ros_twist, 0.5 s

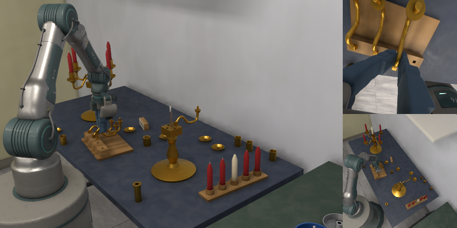R 444 308 101, -5 1 -100, -20 -98 0, 9. Base. Camera -338 -1149 841, 58 72 -39, 77 -64 -5

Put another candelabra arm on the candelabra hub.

twist: {linear: {x: 0.004, y: -0.027, z: 0.038}, angular: {x: -0.01, y: -0.01, z: -0.14}}
gripper: {position: 0.000}
cmd_vel: {linear: {x: 0.000, y: 0.000}, angular: {z: 0.000}}
